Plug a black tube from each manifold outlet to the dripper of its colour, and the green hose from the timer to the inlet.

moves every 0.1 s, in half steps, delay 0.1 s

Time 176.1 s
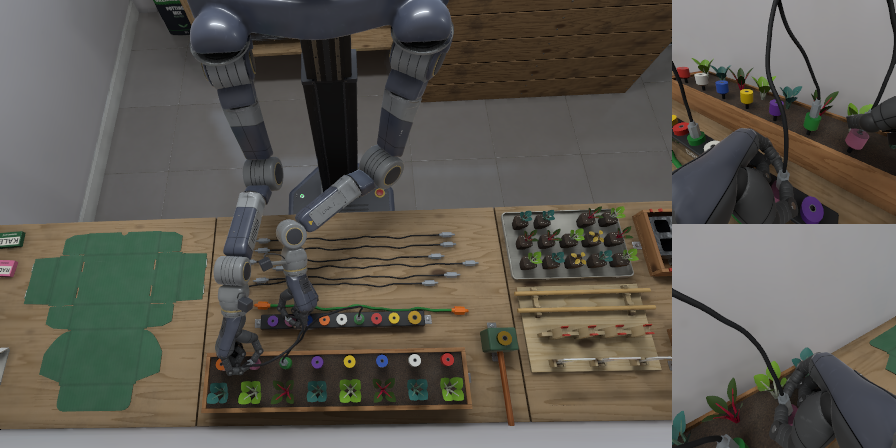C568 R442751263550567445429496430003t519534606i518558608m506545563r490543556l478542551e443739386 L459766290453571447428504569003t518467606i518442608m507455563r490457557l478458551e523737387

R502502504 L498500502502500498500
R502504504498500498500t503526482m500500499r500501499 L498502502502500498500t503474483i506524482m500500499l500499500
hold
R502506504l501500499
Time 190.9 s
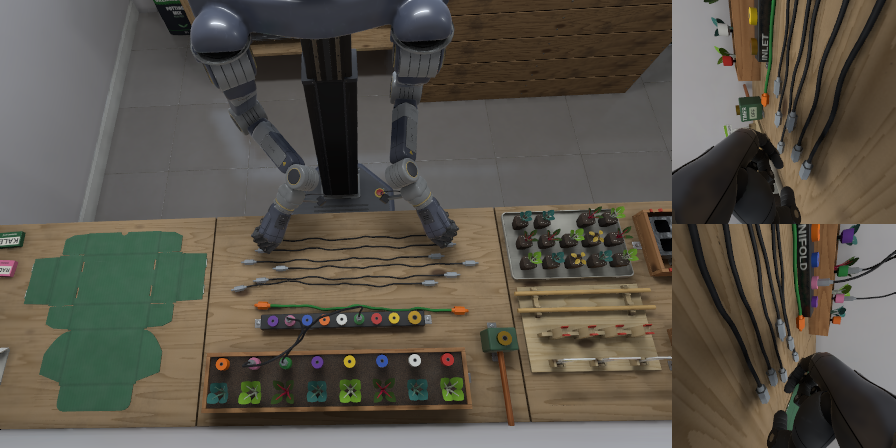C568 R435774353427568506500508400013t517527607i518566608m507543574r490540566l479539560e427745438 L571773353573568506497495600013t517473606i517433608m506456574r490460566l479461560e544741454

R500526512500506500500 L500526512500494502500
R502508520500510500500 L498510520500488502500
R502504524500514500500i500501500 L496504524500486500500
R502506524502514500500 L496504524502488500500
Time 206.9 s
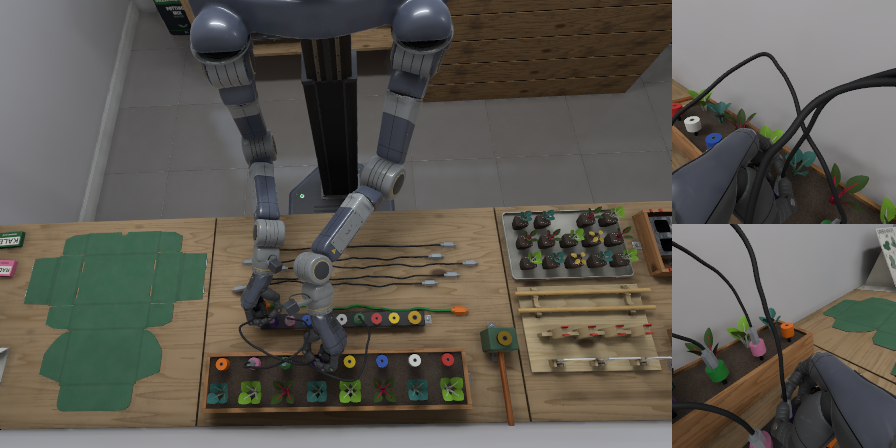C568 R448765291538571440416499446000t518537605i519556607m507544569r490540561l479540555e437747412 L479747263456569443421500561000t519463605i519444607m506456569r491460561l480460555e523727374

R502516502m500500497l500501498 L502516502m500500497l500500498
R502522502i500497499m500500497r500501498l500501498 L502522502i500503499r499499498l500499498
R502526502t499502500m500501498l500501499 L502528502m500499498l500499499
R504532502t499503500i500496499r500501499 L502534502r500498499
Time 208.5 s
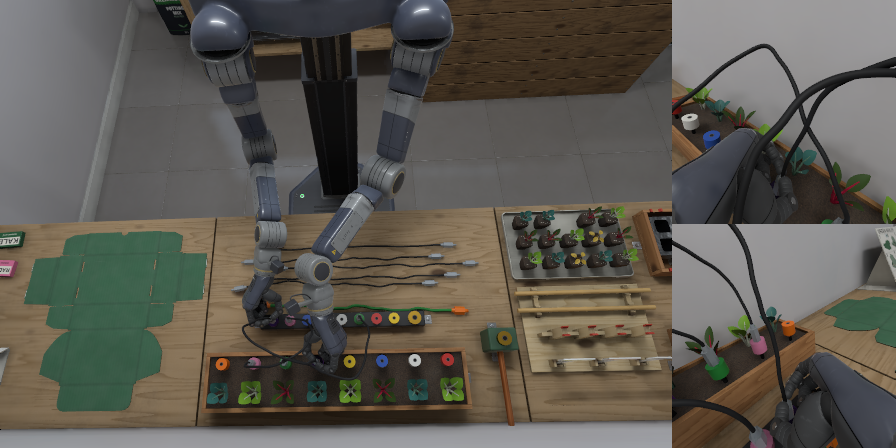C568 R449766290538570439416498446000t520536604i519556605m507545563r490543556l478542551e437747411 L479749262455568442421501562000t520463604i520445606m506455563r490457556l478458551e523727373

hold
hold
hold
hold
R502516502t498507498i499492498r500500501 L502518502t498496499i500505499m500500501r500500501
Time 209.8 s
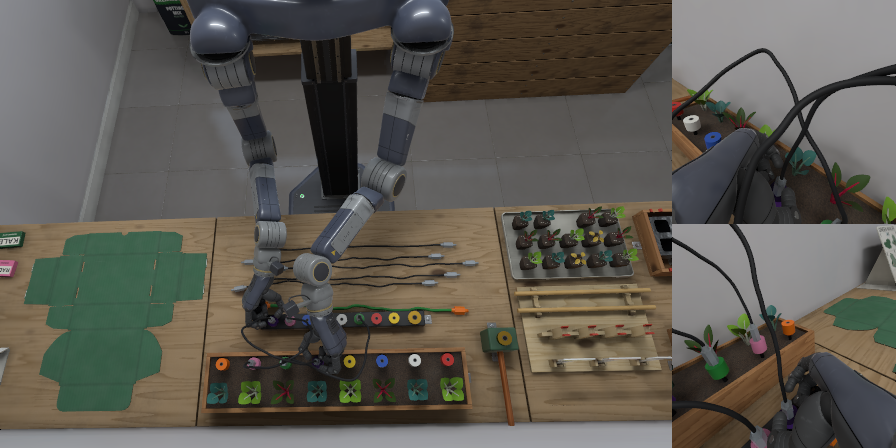C568 R449764291538571441416500446014t517526606i517567608m507543574r490540566l478539557e437747411 L479746263456569443421500561014t517474607i517432608m506457574r490460565l478461557e523727373

R488440522 L522438528l500500502
R473448548 L541452553
R463466572502496502500l500500501 L557468573500502498500
R467482582506490506500 L565484583502502498500
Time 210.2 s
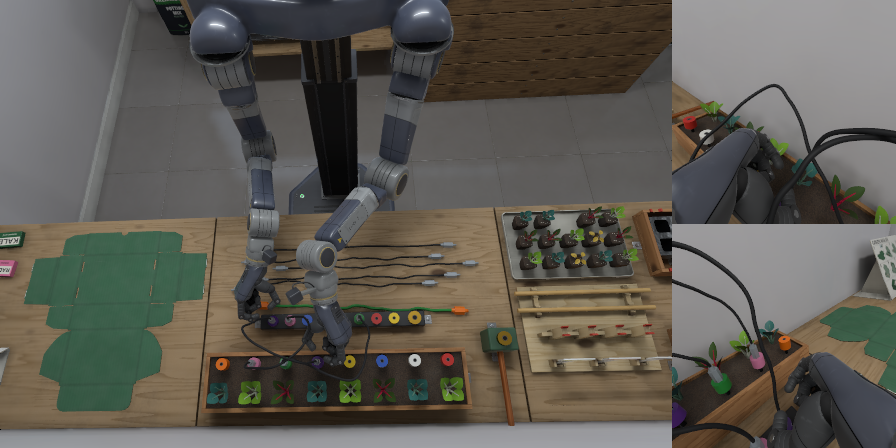C568 R445753298538572441416500446013t517527607i517567608m507543574r490540566l479539559e436748417 L485735271456569443421500561013t518473606i517433608m506457574r490460566l479461559e528733379

R475492578510486510500 L567496585504504496500
R487500558514484518500 L569504581506506492500
R496504538516484524500 L571510577508508490500
R498504528516484524500 L571514573510510484500
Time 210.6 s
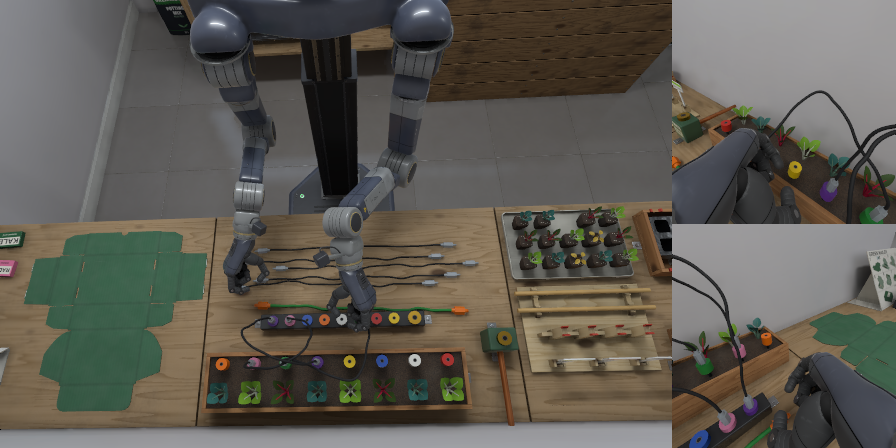C568 R440752312537578450421497438013t517527607i517567608m507543574r490540566l479539559e436747425 L498734287457572446423502564013t518473606i517433608m506457574r490460566l478461560e534740389

R498504526516484526500 L571514573512512478500
R500504524516484526500 L569514571514514474500
R500504524516484526500 L569516565516516472500
R500504522514484526500 L563518557516516472500
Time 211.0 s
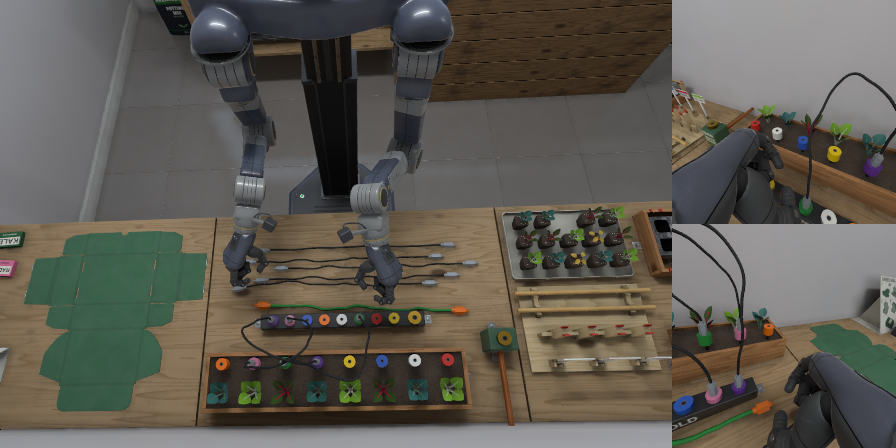C568 R439753319524591465432490427013t517527607i517567608m507543574r490540566l479539559e436747425 L516737305466584458431508571013t518473606i517433608m506457574r490460566l478461560e541746404

R500504522514484526500 L559518551516516470500
R500504522514486526500 L555516547516516470500
R500504522516486526500 L551516545516514470500
R500506522516484526500 L547516541514514470500
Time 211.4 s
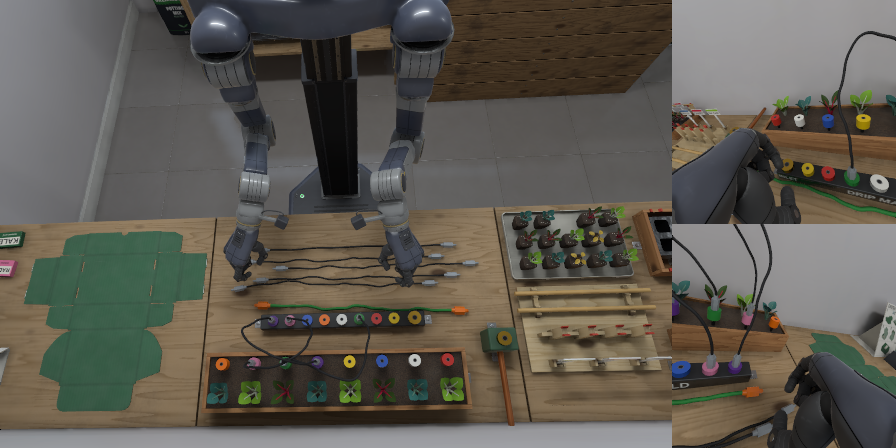C568 R438754323510596476442486420013t517527607i517567608m507543574r490540566l479539559e435747425 L528741315480593470441512579013t518473606i517433608m506457574r490460566l478461560e542747410

R500506520514484528500 L547516539514514470500
R500506522514486528500 L546516537516514470500
R502506522514486526500 L544518535516514470500
R502506520516484526500 L542518533516516470500
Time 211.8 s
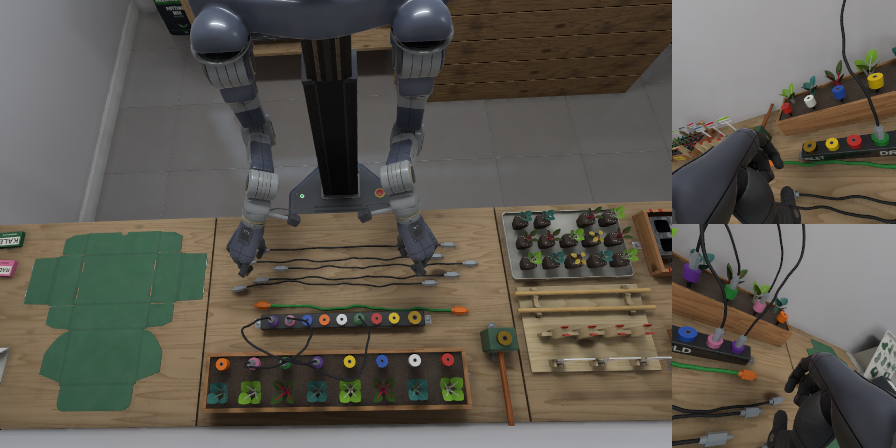C568 R437756329489599488457485411013t517527607i517567608m507543574r490540566l479539559e435747424 L540746325502599484454515588013t518473606i517433608m506457574r490460566l478461560e543747417

R500506520516484526500 L540518533514516470500
R500506520514486526500 L540516531514514470500
R500506522514486526500 L540518531514514470500
R500506522514484526500 L540518529514514470500
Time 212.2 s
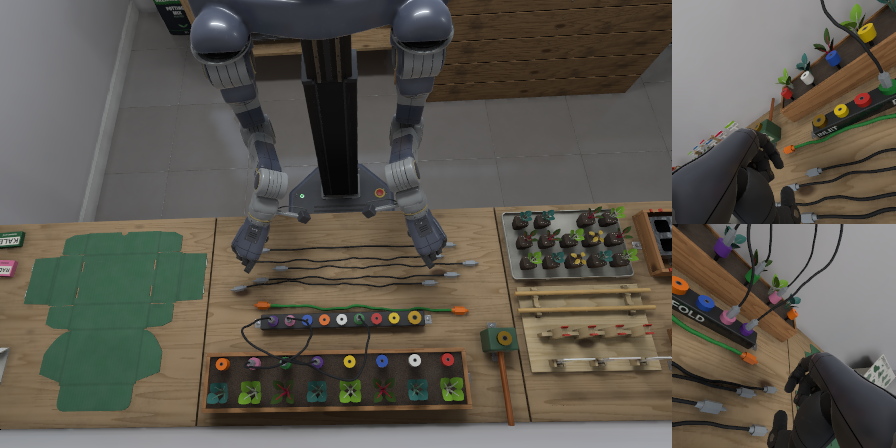C568 R437757333470595497470487405013t517527607i517567608m507543574r490540566l479539559e434747425 L550750331523597494468513594013t518473606i517433608m506457574r490460566l478461560e542748424

R500508522516486528500 L538518528514514470500
R502508522516486528500 L536518526514514470500
R502508520514484526500 L536518526516514470500
R500508520514484526500 L536518526516514470500
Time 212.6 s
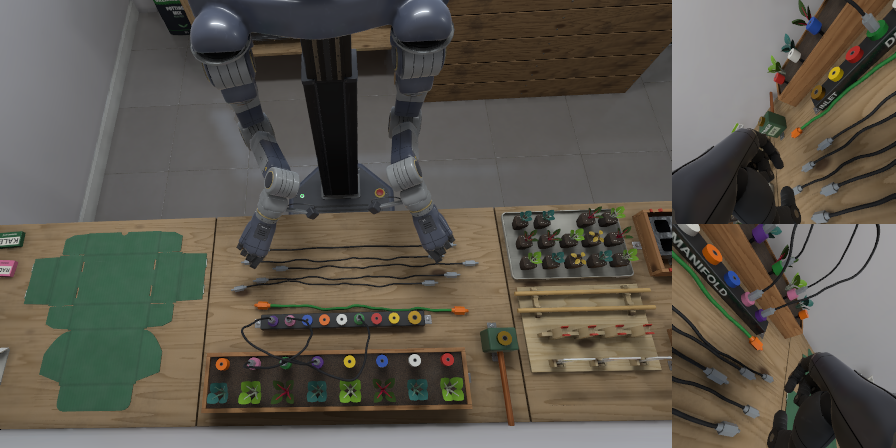C568 R436759338451587503484494402013t517527607i517567608m507543574r490540566l479539559e434747426 L559754337544590501480508598013t518473606i517433608m506457574r490460566l478461560e541747431

R500508522514486526500 L534518526514514470500
R500508522514488524500 L532520524512514472500
R500508520512488522500 L530518522512512474500
R500506516512488522500 L528516520512512476500
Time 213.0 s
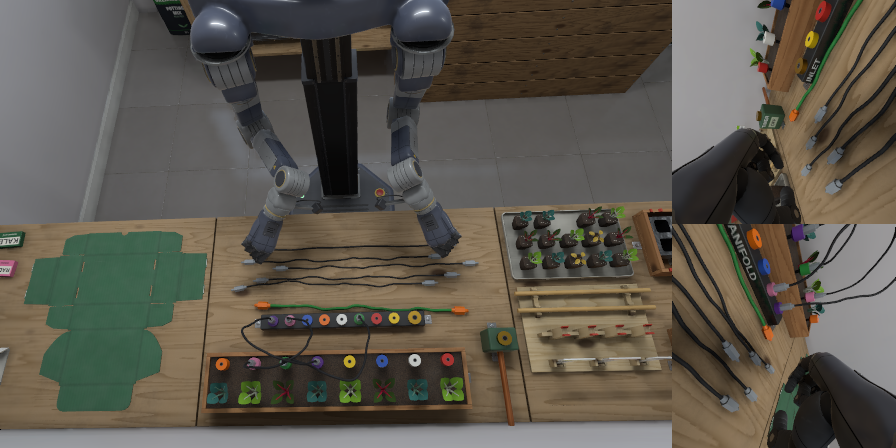C568 R436760342437577505493501400013t517527607i517567608m507543574r490540566l479539559e433747428 L567757342561579505490502600013t518473606i517433608m506457574r490460566l478461560e541746437

R500506514510488520500 L524514516510510478500
R500504510506494510500 L514508510506506486500
L504502506
R498498502500500500500
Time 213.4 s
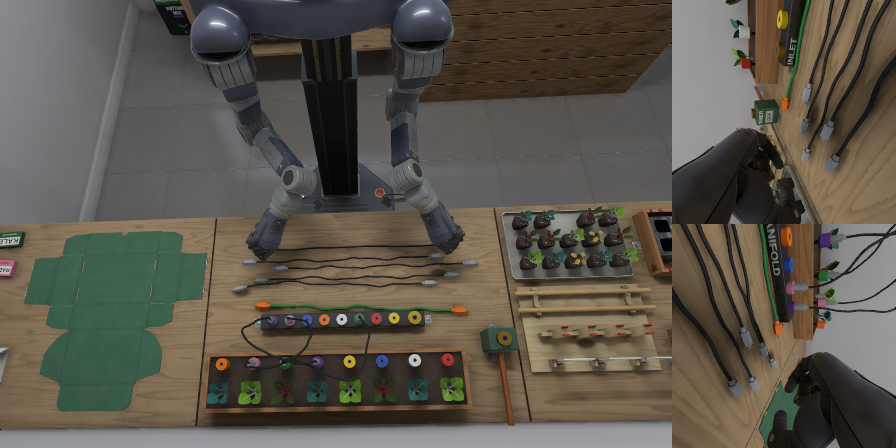C568 R435761344427568505501507400013t517527607i517567608m507543574r490540566l479539559e432747429 L572760345573568506497495600013t518473606i517433608m506457574r490460566l478461560e540745442

hold
hold
R500500502
hold
L498498502
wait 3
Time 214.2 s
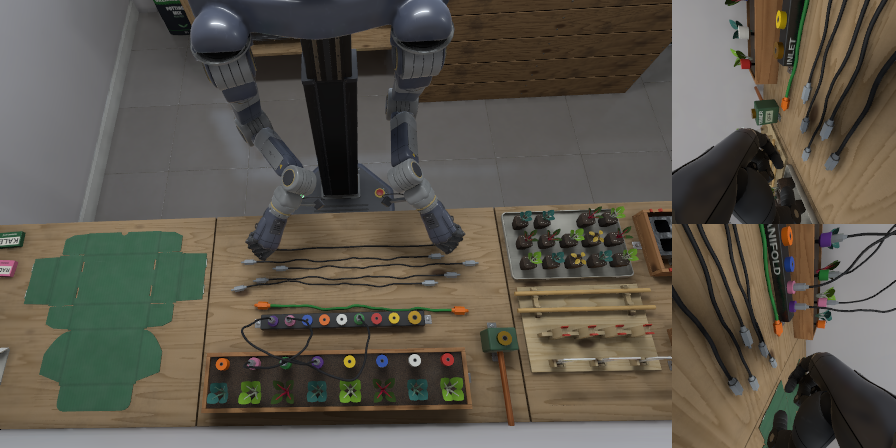C568 R435761344427568505501507400013t517527607i517567608m507543574r490540566l479539559e432747429 L572759346573568506497495600013t518473606i517433608m506457574r490460566l478461560e540745442

R500518504 L500520502
R502540506500498500500 L500542504500502500500
R502558506 L500560506e490492524
R500566506500498500500 L500566504500502500500
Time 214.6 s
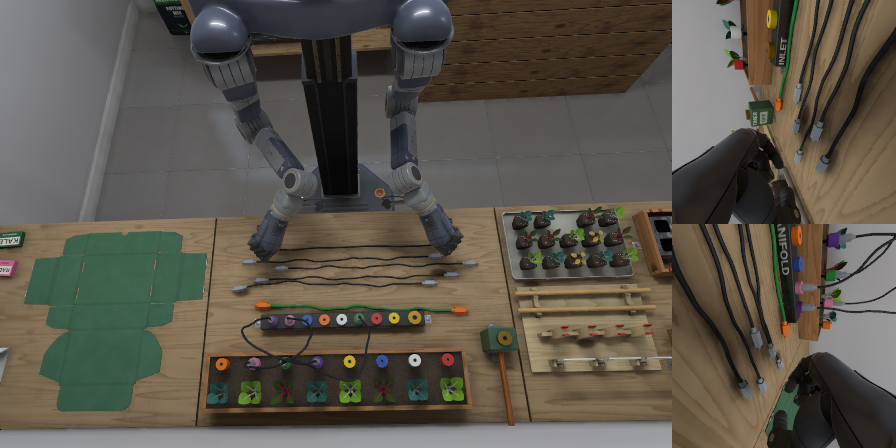C568 R435767345427568504501508400013t517527607i517567608m507543574r490540566l479539559e431747431 L572766346573568505498495600013t518473606i517433608m506457574r490460566l478461560e540744444

R500558504 L500560504
R500544504 L500546502
R500526508498502500500 L500526502
R500510514498506500500 L500510502
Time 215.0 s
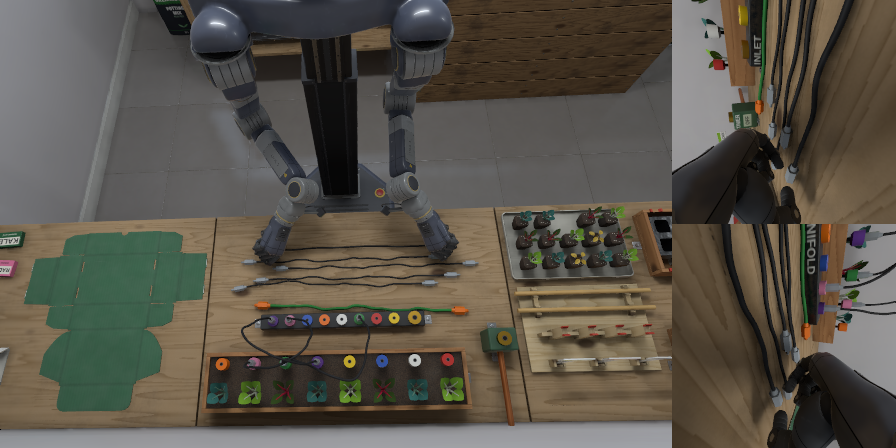C568 R435778346426568504502508400013t517527607i517567608m507543574r490540566l479539559e430746435 L572778346573568505498494600013t518473606i517433608m506457574r490460566l478461560e539743447

R502508512500506498500 L500506502
R500512506 L500510502
R500512502500500500500 L500512502
R500510502 L498510502
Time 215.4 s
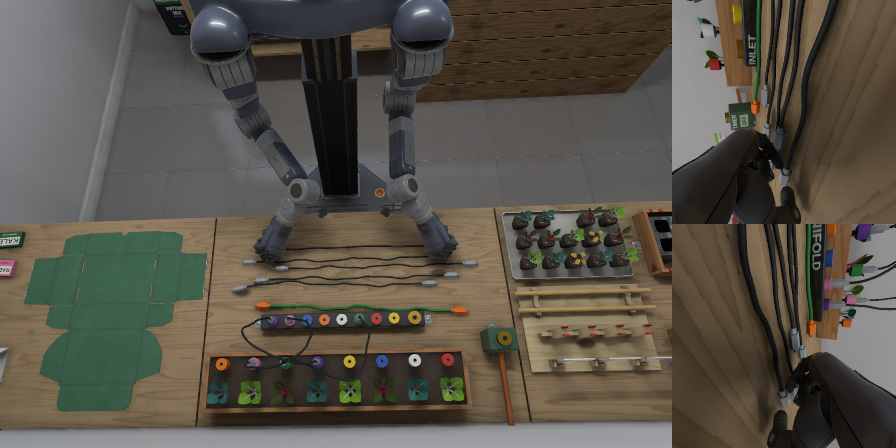C568 R435781347427568506499507400013t517527607i517567608m507543574r490540566l479539559e430746435 L572780346573568505499495600013t518473606i517433608m506457574r490460566l478461560e539743447

Ri500499500 L498506502
hold
hold
Rt500505500i501495500 Lt500495500i501505500
hold
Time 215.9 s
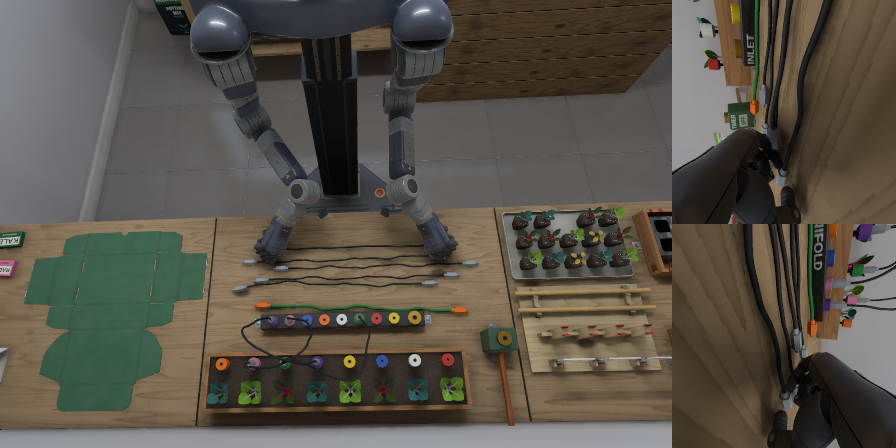C568 R435781347427568506499507400013t517527607i517567608m507543574r490540566l479539559e430746435 L572780346573568505498495600013t518473606i517433607m506457574r490460566l478461560e539743447

Ri501495500
Ri500495500 Lt500498500i501505500
Ri500495500
Rt500501500i500495500 Lt500499500i501505500
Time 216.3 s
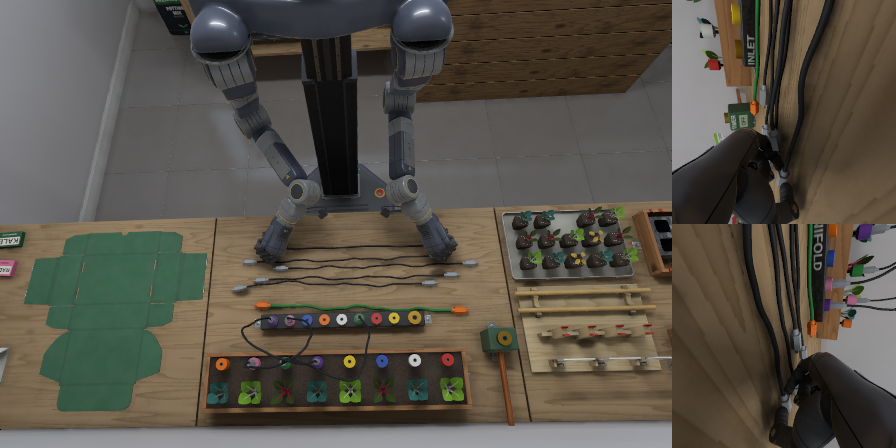C568 R436781347427568506499507400006t517532607i518563608m507543574r490540566l479539559e430746435 L572780345573568504499495600006t518468606i518437608m506457574r490460566l478461560e539743447

Rt500502500 Lt500498500
Rt500500499i500499500 Li499500500
Rt501508495i502491495m500500499r500500498l500500499 Lt501492496i502509496m500500499r500500499l500500499
Rt503517489i504483489m500500497r500500497l500500497 Lt502483490i503517490m500500497r500500497l501500497
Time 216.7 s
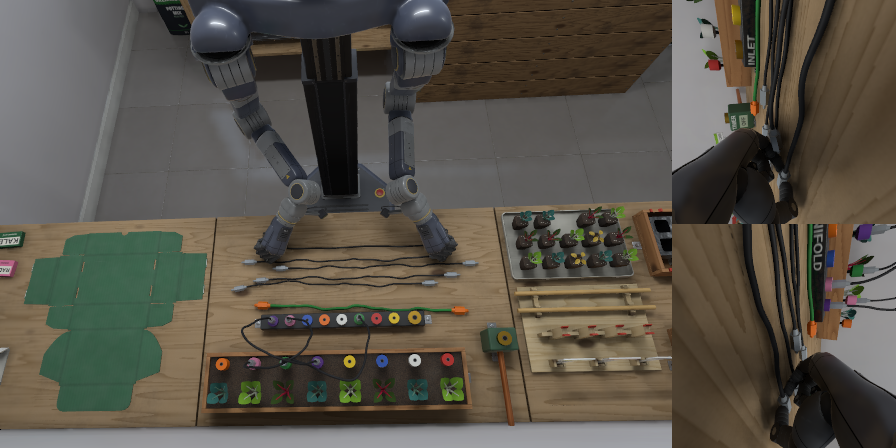C568 R436781347427568506499507400005t517533606i518561608m507543574r490540566l479539559e430746435 L572780345573568504499495600004t517467607i518439608m506457574r490460566l478461560e539743447

Rt503522486i505479485l501500497 Lt503478485i505523484
Rt503521487i505480487m500500497r500500497 Lt503479486i504521485m500500497r500500497
Rm500500497r500500497l501501498 Lt503479487i503521486m500500497r500500497l500500498
Rt502520488i504480488m500500497l501501498 Lt503480488i504520488m500500497l500500498
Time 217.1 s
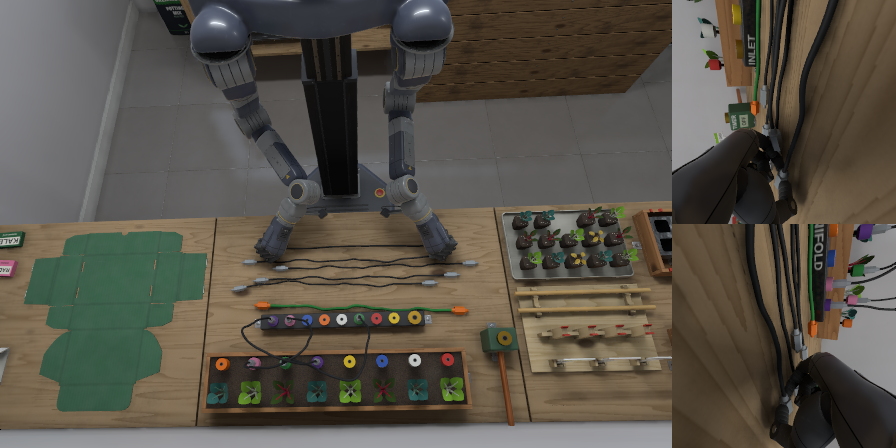C568 R436782347427568506499507400002t518534606i518559607m507543570r490540563l479539556e430746435 L572780345573568504499495600002t518465606i519441607m506457571r491460562l479461557e539743447

Ri504481489m500500497r500500497l500500498 Lt502482488i504519489m500500497r500500497l500500498
Rt501518489i504482489m500500497l500500498 Lt502483489i504518489m500500497r500500497l501499498
Rt501516490i503484490m500500497r500501497l500500498 Lt501485490i503516490m500500497l501499498
Rt501515491i503485491m500500497l500501498 Lt501486491i503515491m500500497r499499498l500499498
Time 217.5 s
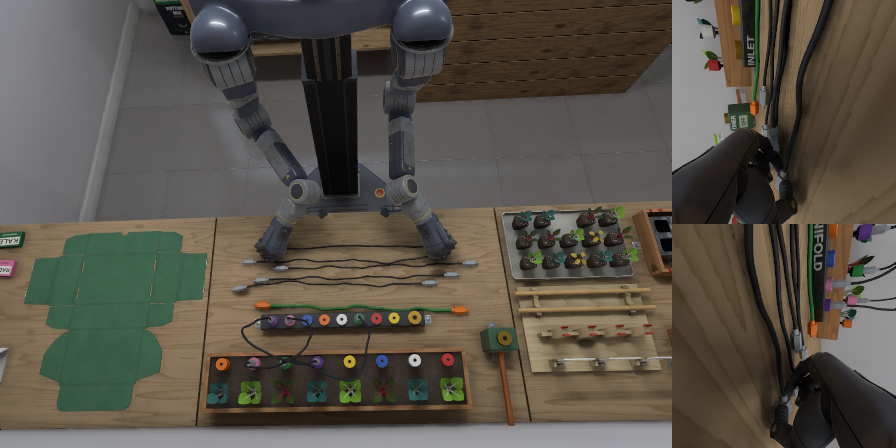C568 R436781347427568506499507400002t518534606i518559607m507543567r490540560l479540554e430746435 L572780345573568504499495600001t518465607i518441608m507457567r491460559l479460554e539743447

Rt501513492i503486492r500501498l500501498 Lt501487492i503514492m500500497r499499498l500500498
Rt500513493i502487493m500501498r500501498 Lt501488493i502513493m500499498l500499498
R500496502500500498500t500512493l500501499 L500496504500500502500t501488493i502513493r500499499l500499499
R500482502500500494500i502488493m500501499r499501499 L498484504500500506500i502512493m500499499
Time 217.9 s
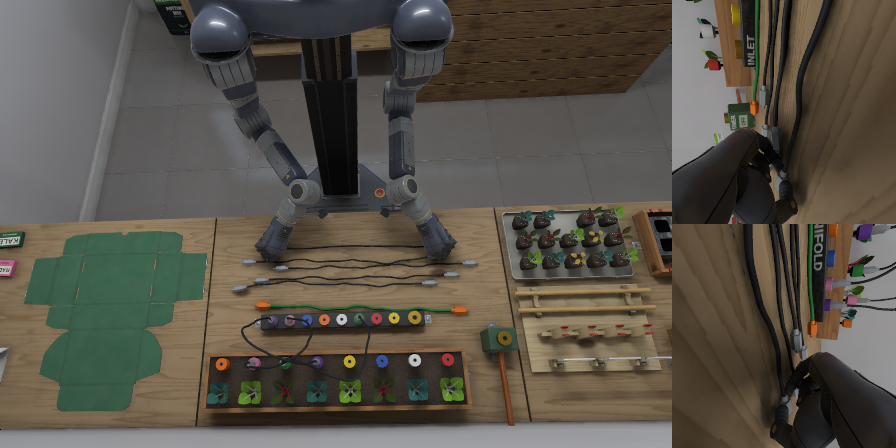C568 R436781347427568506499507400002t518534606i518559608m507544563r490542557l478541552e430746435 L572780345573568504498496600001t518465606i521441608m507456563r490459557l479459552e538743447

R502470502500500488500t500510494i502490494m500501499r499501499 L496476504502500512500t501489494r500498499
R504466502500502480500t500505497i502494497l500501499 L496466502502500520500t501493496i501508496m500499499l500500499
R504466502500502474500t500504498i501495498r500501499 L494466502500498526500t501496498i499505498
R506466502500502472500 L494466500500498528500
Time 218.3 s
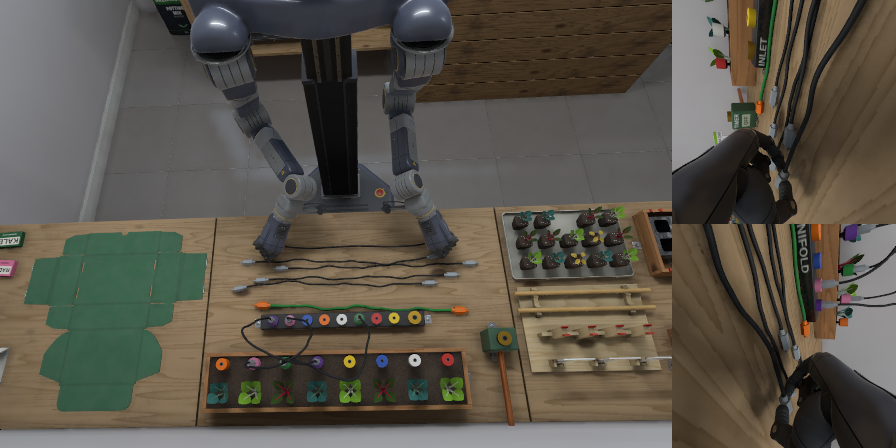C568 R437776347436576506499507400003t518534606i519559608m507545562r490543556l478542551e430746436 L571775346564576505499495600003t518466606i519441608m507455562r490457556l478458551e538743446

R506468500498502470500 L494468500500498530500i501504498
R506472500498502470500 L492470500500498530500t500496498
R506476502500502474500 L494474502500498526500
R504480502500502478500 L496480502500498522500
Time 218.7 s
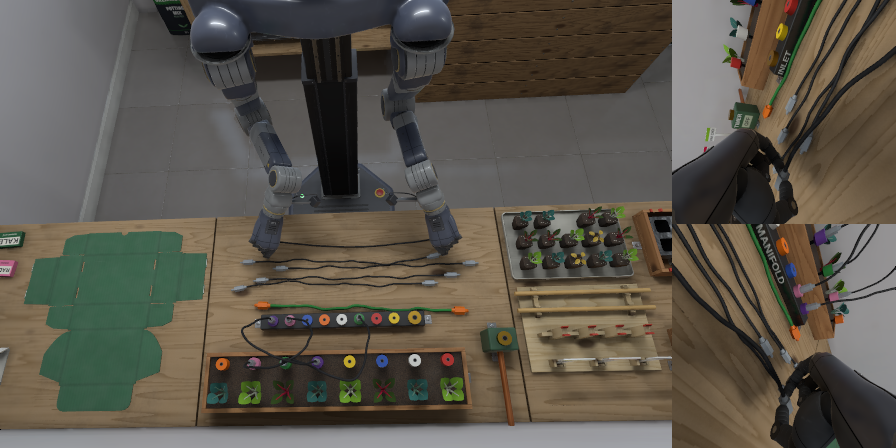C568 R439770347454589507499507400003t518534606i518559608m507545562r490543555l478542550e432745437 L569769346546589505499495600003t518466606i518441608m507455562r490457556l478458551e537745441

R502486500500502484500 L496488502500498516500
L498494502
L500498502500500502500
hold
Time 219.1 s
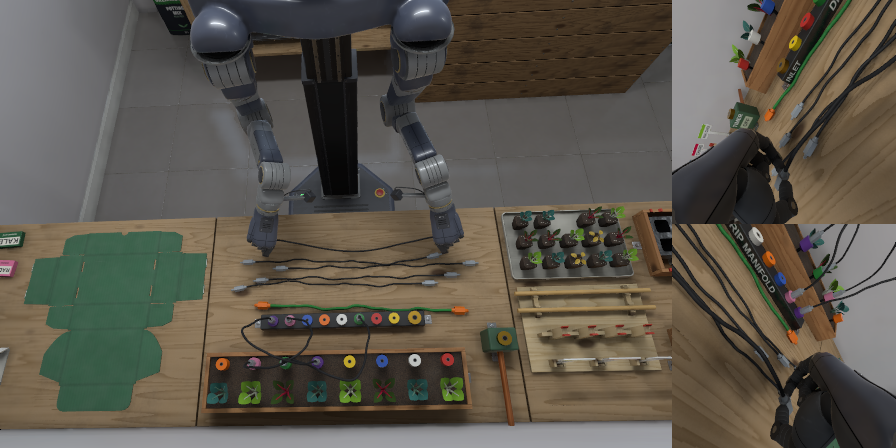C568 R440768347463592508499508400003t518534606i518559608m507545562r490543555l478542550e432746437 L568767346538592506498495600003t518466606i519441608m507455562r490457556l478458551e537745439

hold
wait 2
R500502504
hold
hold
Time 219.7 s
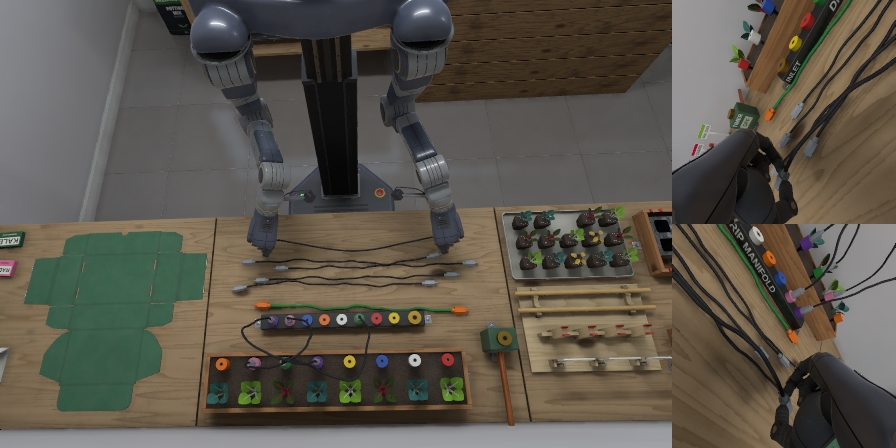C568 R440768347462592508499508400003t518534606i518559608m507545562r490543555l478542550e432746437 L568767346537593505499495600003t518466606i519441608m507455562r490457556l478458551e537745439

hold
R504494496498500490500 L490492496498500510500
R508492490496500482500 L482486490498500520500
R512490484496500476500 L476480486496498526500
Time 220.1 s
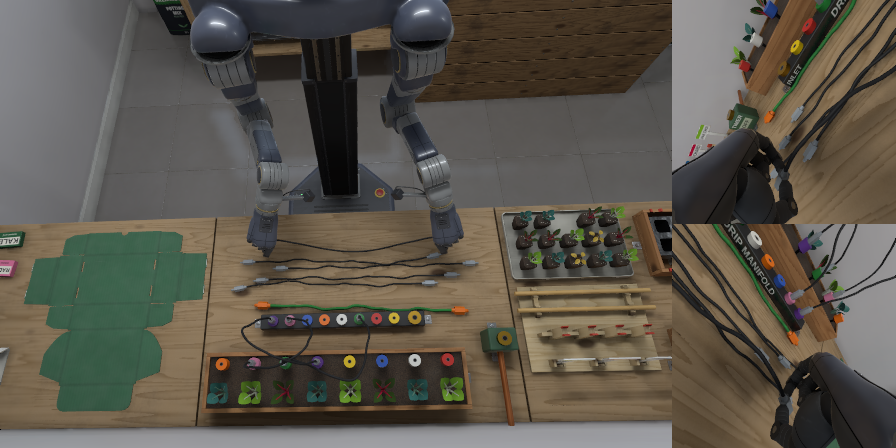C568 R440768346467594507499507400003t518534606i518559608m507545562r490543555l478542550e432746437 L566766345533594505499495600003t518466606i519441608m507455562r490457556l478458551e537745439

R516490480496502470500 L472478482496498532500
R516488478494502468500 L468476480496498536500
R518488478494502466500 L468474480496498536500
R516488478494504466500 L468474480496496536500
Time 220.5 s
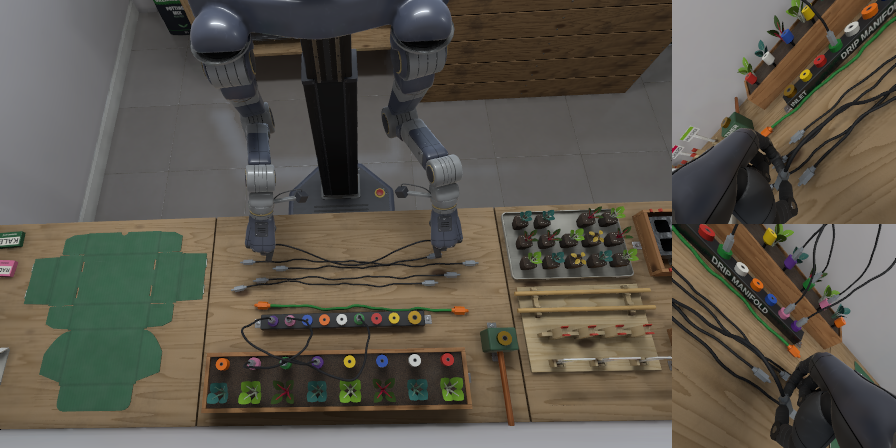C568 R445765341492600504499504400003t518534606i518559608m507545562r490543555l478542550e435746434 L558761340506600502498498600003t518466606i519441608m507455562r490457556l478458551e539747429

R516488478494506466500 L468476478494496536500
R518488478492506468500 L466476478494496536500
R518488476492508468500 L466474478496494536500
R518488474494510466500 L466474476496492534500
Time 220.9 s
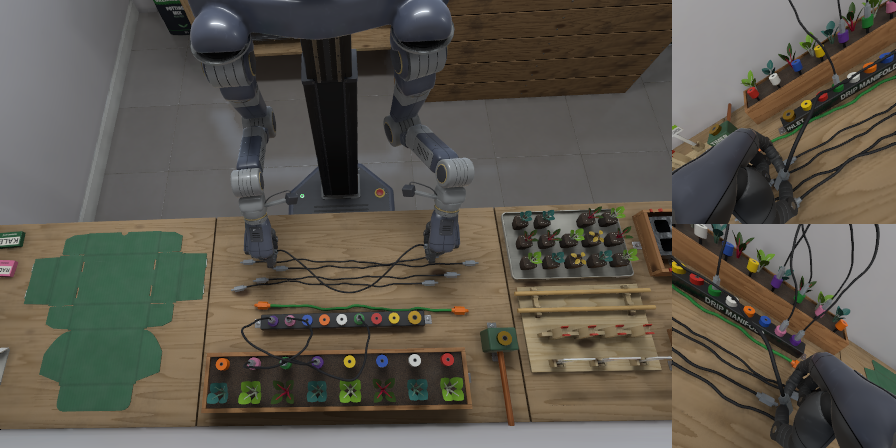C568 R450763335517599499495500400003t518534606i518559608m507545562r490543555l478542550e436747432 L550755334479598497495502600003t518466606i519441608m507455562r490457556l478458551e540747423

R516488472494512466500 L466476474496492534500
R516488472492514468500 L466476474494490534500
R518490472492516470500 L466476474494488532500
R518490472492520472500 L466476470494486530500
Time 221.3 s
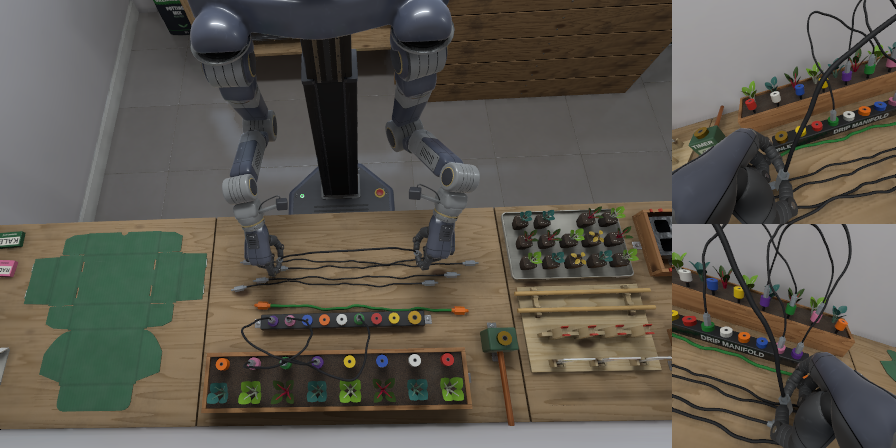C568 R455761329538592493486498401003t518534606i518559608m507545562r490543555l478542550e436747430 L542751329458590492488503599003t518466606i519441608m507455562r490457556l478458551e541747421

R518490472494524472500 L468476468494484528500
R518490470494526476500 L471478462496482526500
R516490470492528480500 L471480458496480522500
R516490470492530482500 L473480452494480518500
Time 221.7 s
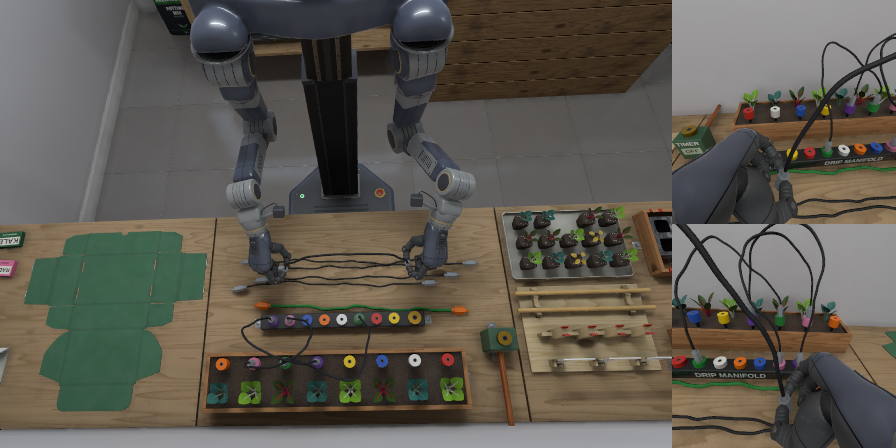C568 R459758322552583480467498406003t518534606i518559608m507545562r490543555l478542550e436747429 L535745320441579483475503597003t518466606i519441608m507455562r490457556l478458551e542747419

R516490470494532484500 L475482448494478516500
R516490470494534486500 L477482446494476514500
R514490470494534490500 L479484444496476510500
R514490472494534492500 L479486442496476508500t501495498i501505497
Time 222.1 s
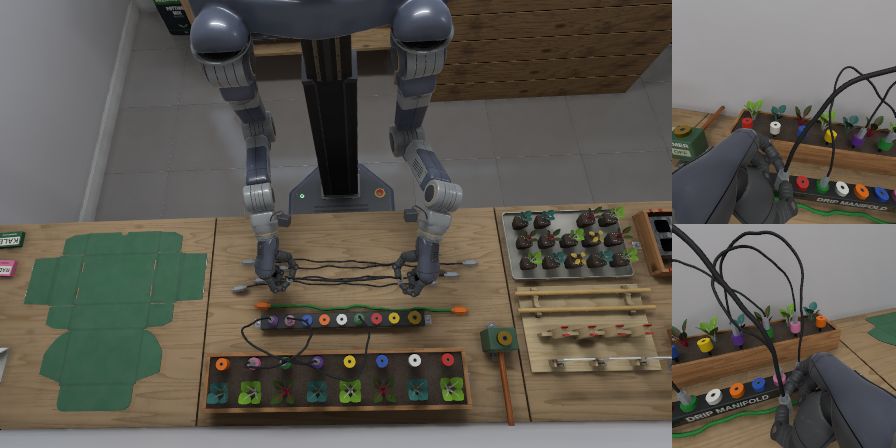C568 R463756314554576463445499416003t518534606i518559608m507545562r490543555l478542550e435747428 L529741307437571469459503591003t518466606i519441608m507455562r490457556l478458551e543747415

R514492472494536494500 L481486438496476508500t501496498
R514492472496536494500 L483486438496476506500t501495498i501506497
R512492472496536496500 L485488438496476504500t501493497i501507497
R512492472496536496500 L483490436496474502500t500492496i501508496
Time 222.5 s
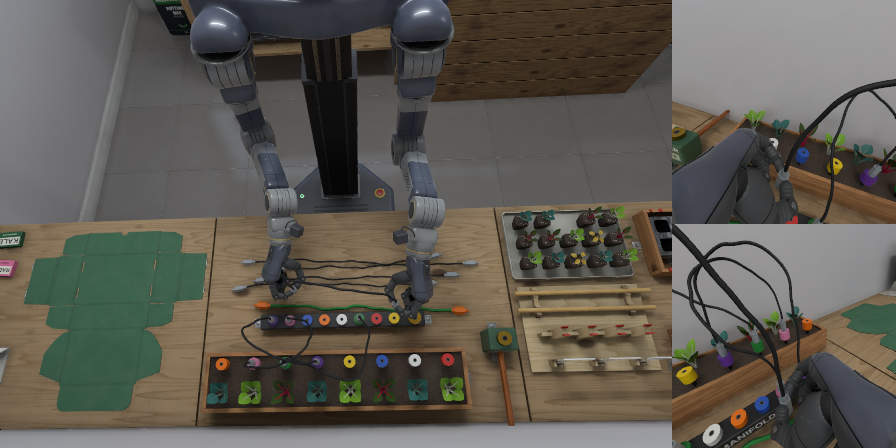C568 R466754307546572448425499434003t518534606i518559608m507545562r490543555l478542550e435747421 L525738293439567457444502583003t518466606i519442607m507455562r490457556l478458551e543746406

R514496470496536496500 L483492434496474502500t501490495i502509495
R514502468498538496500 L483498432498474504500i502510494
R516506466498536498500 L481504432498476504500t501489495
R518516464498534498500 L481516434496478502500t501488494i501511494
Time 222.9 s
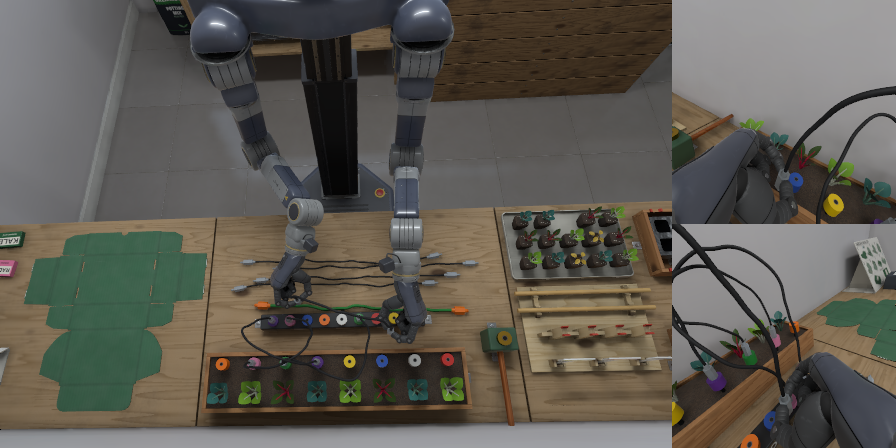C568 R469755298529569434408500460003t518534606i518559608m507545562r490543555l478542550e439746405 L521737275448564444428502569003t518466606i519442608m507455562r490457556l478458551e539742393

R518528466498530498500 L481526438496480502500
R514534474498518498500t500503498i501495497 L485532456498486502500
R508532484498508498500 L490530476500492502500
R504520494t500505498i501494498 L496518492t501491495i502509495
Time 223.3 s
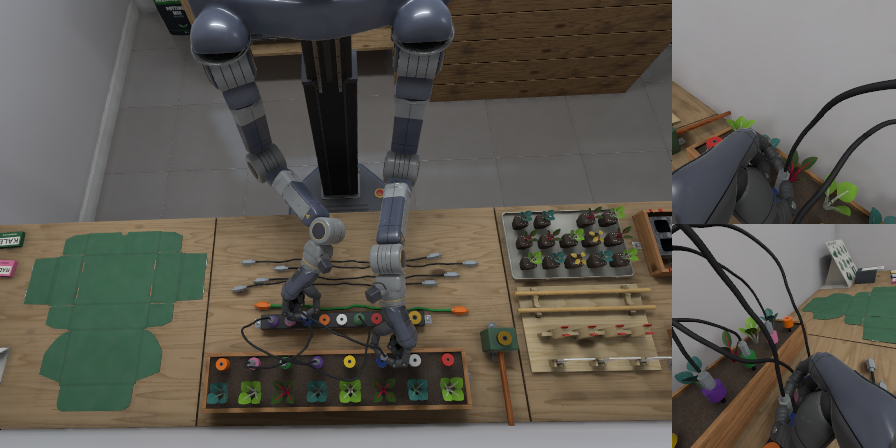C568 R472762291519568429403500474003t518534606i518559608m507545562r490543555l478542550e444743397 L518744264453562438421501561003t518466606i518442608m507455562r490457556l478458551e535738386

L498504500t500494497i501506497
R500500502500500500500 Lt500495498i501505498
L500500502
hold
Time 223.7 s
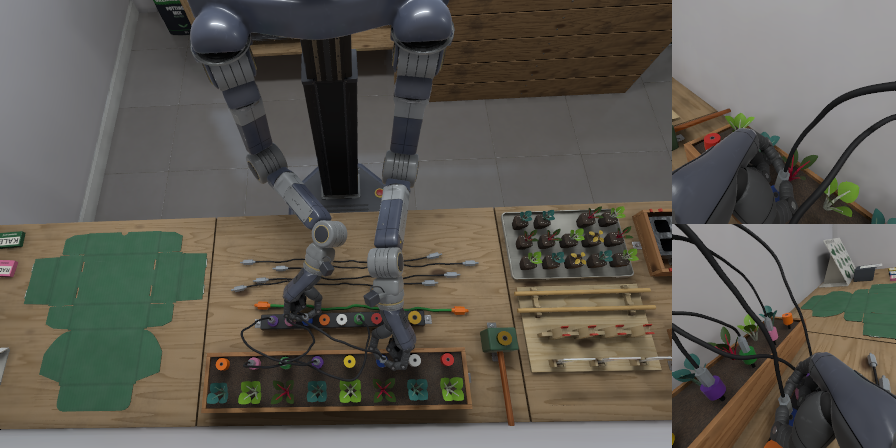C568 R472762291519568429403500475004t517533607i518558608m507545562r490543555l478542550e444743397 L518745263453562437421501561003t518466606i518442608m507455562r490457556l478458551e535738386

hold
Rl500499501
Ri501495498m500500501r500500501
Rl501499501
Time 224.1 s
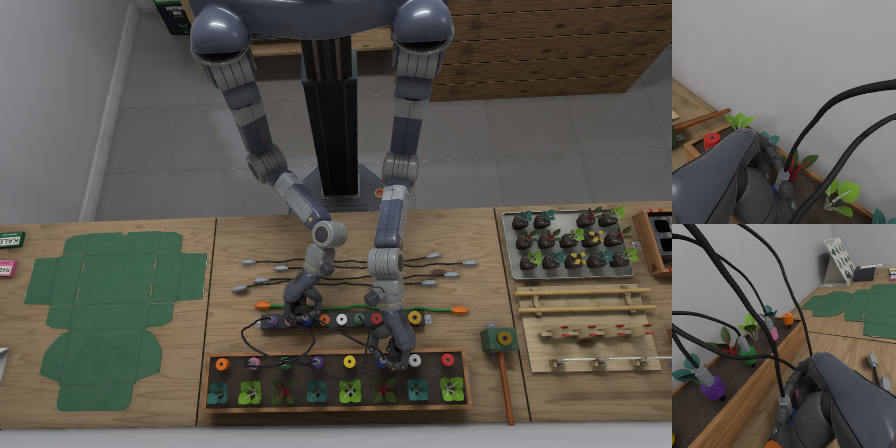C568 R472762291519568429403500475004t517533607i518558608m507545562r490543556l478542551e444743397 L518745263453562437421501561003t518466606i518442608m507455562r490457556l478458551e535738386

Ri501496498
Rm500499501r500500501l501500501
Lm500501501l500500501
Rt500504498m500500501
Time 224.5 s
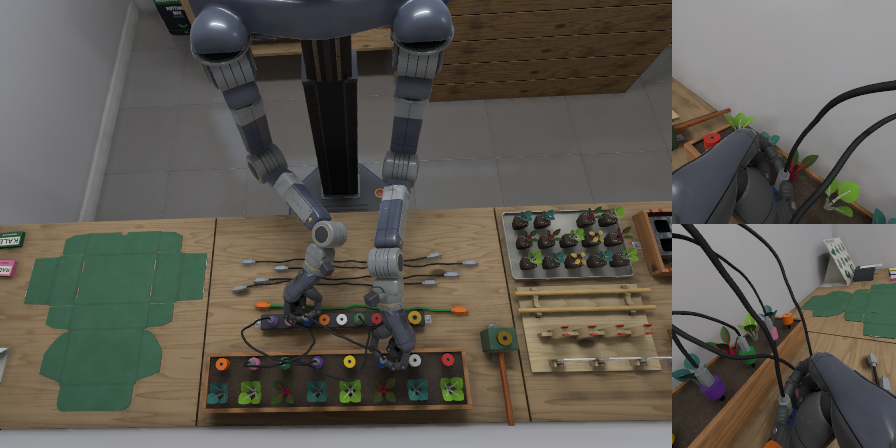C568 R472762291519568429403500475003t517533607i519558608m507544564r490543557l478541552e444743397 L518745263453562437421501561003t518466606i518442608m507455563r490457556l478458551e535738386

R498502502502500502500m500500501 L498502502500500498500
R498508502504500504500 L498508500
R498512500504500504500 L498510500500500498500
R498512500 L500510502
R498512502t500505498r500499501 L500510502
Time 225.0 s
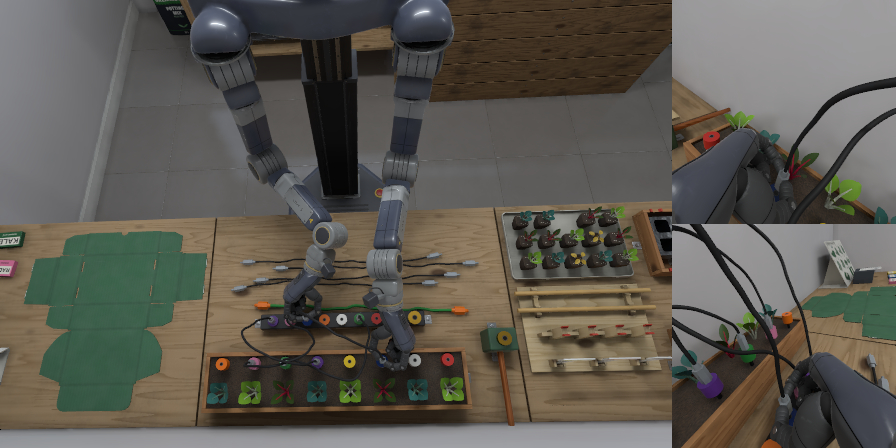C568 R471764291517570430403499475003t517533607i519558608m507544565r490543557l478541552e444743396 L518746263454563437421502561003t518466606i518442608m507456563r490457556l478458551e535738386

R500512502t501506497i501495497r500499500 L500510502
R500512502t501507497i501494497m500500499r500500499 L500508502
R498512500i501493497l500500499 L500508502
R498510500t501509496i501492496m500501498 L500506500
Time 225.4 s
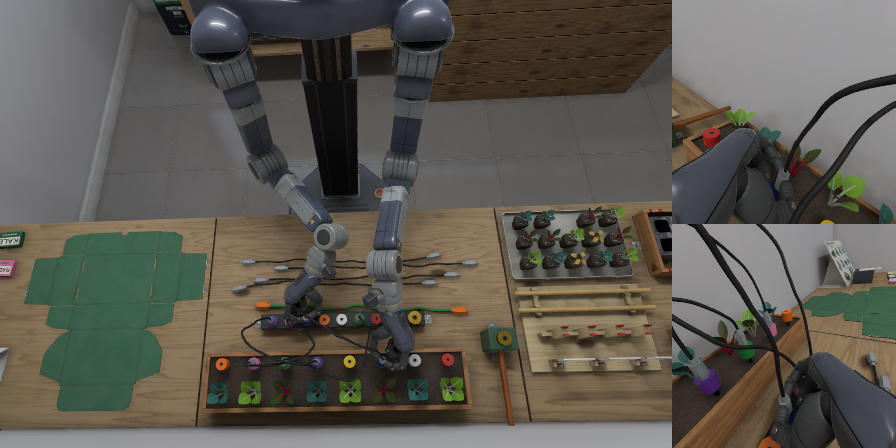C568 R472766291517570430403498475003t518534606i519558608m507544564r490542557l478541552e444743396 L518749263454563437421503561003t518466606i518442608m507456563r490457556l478458551e535739387

Ri501491495r500501499
Li501506497
Lt500493497i501507496
Lt500492497i501508496m500499500
